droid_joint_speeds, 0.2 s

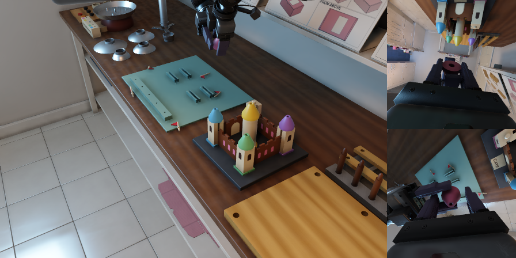R joints 73 -4 -101 94 -56 -18 1, 306 203 276, -3 42 -91, -3 -91 -42, 63. L joints 46 79 -97 112 -13 34 31, 306 210 272, 7 -91 -42, 100 7 1, 43. Torso joints 705. Base. Camera 67 -816 748, 11 78 -61, 98 -17 -4

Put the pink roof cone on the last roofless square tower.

[0.00, -0.01, 0.00, -0.01, 0.00, 0.00, 0.00, 0.59, 0.00, 0.00, 0.00, 0.00, 0.00, 0.00, 0.00, 0.63, 0.000, 0.000, 0.000, 0.00]
